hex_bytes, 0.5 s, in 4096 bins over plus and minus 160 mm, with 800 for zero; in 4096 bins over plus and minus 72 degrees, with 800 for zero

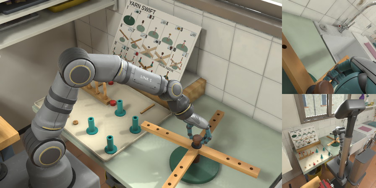R 191 855 868, -1 100 2, 95 2 -32, 27, tips 13 20 104, 18 60 106, 3 59 105. Base. Camera 991, 0 61 79, 100 0 0

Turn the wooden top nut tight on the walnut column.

8038038077FE806CFAD9E8008008008008008008077E87F7800800800
